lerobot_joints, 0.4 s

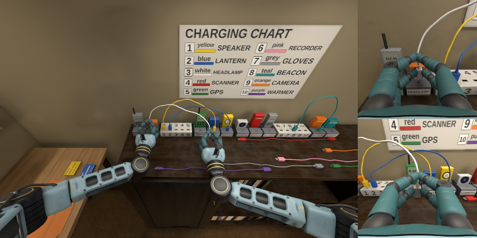R joints 30 42 -75 114 127 69 8, 534 -128 108, 100 0 0, 0 -100 0, 0, tips 19 -3 131, 19 6 132, -19 13 131, -19 -14 130. L joints 40 37 -78 93 127 59 20, 621 142 89, 100 -2 4, -2 -100 -1, 0, tips 19 2 131, 19 -7 132, -19 -6 130, -19 16 130. Torso joints 871. Base. Head 0 43. Camera 137 0 576, 73 0 -68, 0 -100 0
{"right_j1.pos": 30.3, "right_j2.pos": 42.4, "right_j3.pos": -75.0, "right_j4.pos": 114.0, "right_j5.pos": 127.2, "right_j6.pos": 69.3, "right_j7.pos": 8.4, "right_grip.pos": 0, "right_thumb_x.pos": 18.9, "right_thumb_y.pos": -2.9, "right_thumb_z.pos": 130.8, "right_index_x.pos": 18.6, "right_index_y.pos": 6.1, "right_index_z.pos": 132.1, "right_middle_x.pos": -18.6, "right_middle_y.pos": 12.7, "right_middle_z.pos": 130.6, "right_ring_x.pos": -18.6, "right_ring_y.pos": -13.5, "right_ring_z.pos": 130.4, "left_j1.pos": 40.3, "left_j2.pos": 37.0, "left_j3.pos": -77.8, "left_j4.pos": 93.3, "left_j5.pos": 126.5, "left_j6.pos": 58.8, "left_j7.pos": 19.8, "left_grip.pos": 0, "left_thumb_x.pos": 18.7, "left_thumb_y.pos": 2.3, "left_thumb_z.pos": 131.2, "left_index_x.pos": 18.6, "left_index_y.pos": -6.7, "left_index_z.pos": 132.3, "left_middle_x.pos": -18.6, "left_middle_y.pos": -6.1, "left_middle_z.pos": 130.0, "left_ring_x.pos": -18.6, "left_ring_y.pos": 16.2, "left_ring_z.pos": 129.8, "t1.pos": 870.9, "forward.pos": 0.0, "left.pos": 0.0, "turn_left.pos": 0.0, "pan.pos": 0.1, "tilt.pos": 43.0}

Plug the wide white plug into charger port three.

{"right_j1.pos": 30.4, "right_j2.pos": 42.2, "right_j3.pos": -74.9, "right_j4.pos": 113.9, "right_j5.pos": 127.3, "right_j6.pos": 69.3, "right_j7.pos": 8.3, "right_grip.pos": 0, "right_thumb_x.pos": 18.7, "right_thumb_y.pos": 25.4, "right_thumb_z.pos": 111.0, "right_index_x.pos": 18.6, "right_index_y.pos": -35.9, "right_index_z.pos": 96.3, "right_middle_x.pos": -18.6, "right_middle_y.pos": -26.8, "right_middle_z.pos": 101.1, "right_ring_x.pos": -18.6, "right_ring_y.pos": 25.4, "right_ring_z.pos": 103.4, "left_j1.pos": 40.5, "left_j2.pos": 36.9, "left_j3.pos": -77.7, "left_j4.pos": 92.9, "left_j5.pos": 127.0, "left_j6.pos": 58.3, "left_j7.pos": 19.7, "left_grip.pos": 0, "left_thumb_x.pos": 18.7, "left_thumb_y.pos": -26.6, "left_thumb_z.pos": 110.5, "left_index_x.pos": 18.6, "left_index_y.pos": 35.3, "left_index_z.pos": 97.7, "left_middle_x.pos": -18.6, "left_middle_y.pos": 30.1, "left_middle_z.pos": 101.0, "left_ring_x.pos": -18.6, "left_ring_y.pos": -21.9, "left_ring_z.pos": 105.1, "t1.pos": 871.0, "forward.pos": 0.0, "left.pos": 0.2, "turn_left.pos": 0.0, "pan.pos": 0.1, "tilt.pos": 43.0}
